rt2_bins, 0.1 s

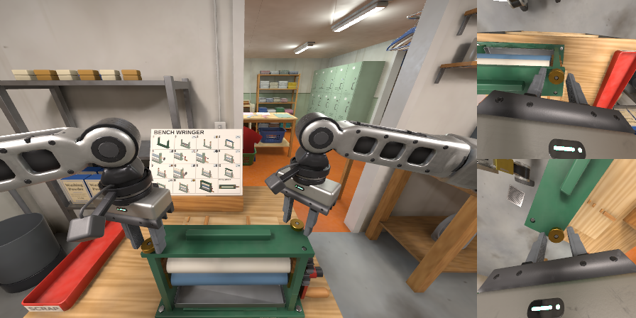R 359 -212 255, 0 0 -100, 87 50 0, 40. L 380 101 256, 0 0 -100, 41 91 0, 40. Base. Head -13 25. Camera 130 -21 537, 88 -21 -42, -23 -97 0

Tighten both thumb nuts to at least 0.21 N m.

0 128 128 137 128 128 128 161 127 129 137 128 128 128 163 128 128 128 128 128
